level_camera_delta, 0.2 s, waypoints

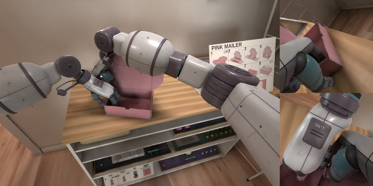R -148 437 536, 37 93 1, -92 37 15, 0, tips 17 44 152, 30 53 148, 6 56 147. L -159 483 478, 1 98 21, -100 0 8, 25, tips 21 -35 153, 29 -80 154, 6 -81 154. Base. Head 0 41. Camera 512, 0 65 76, 100 0 0

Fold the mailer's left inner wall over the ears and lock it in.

R501514501498500500500t500505499i504516507m498513508 L500502503500500500506t500503500i501497500m500497500 B500500500
